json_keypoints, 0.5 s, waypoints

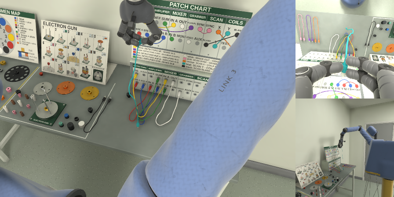R 698 -79 1332, 17 0 -99, -2 100 -1, 5, tips 0 -15 159, 15 11 160, -15 13 161. Base. Camera 24 -310 1843, 63 19 -75, 29 -96 0
{"arm": {"points": [678.0, -78.8, 1450.1, 698.7, -91.5, 1332.0, 698.2, -66.8, 1331.8], "thumb": [0.0, -15.0, 158.8], "index": [15.2, 10.9, 159.8], "middle": [-15.2, 13.3, 161.2]}, "base": [0.0, 0.0, 0.000]}

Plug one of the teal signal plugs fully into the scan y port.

{"arm": {"points": [671.0, -68.4, 1385.5, 691.2, -78.1, 1267.2, 690.8, -58.1, 1267.2], "thumb": [0.0, -9.5, 155.8], "index": [15.2, 8.6, 158.5], "middle": [-15.2, 7.3, 158.4]}}
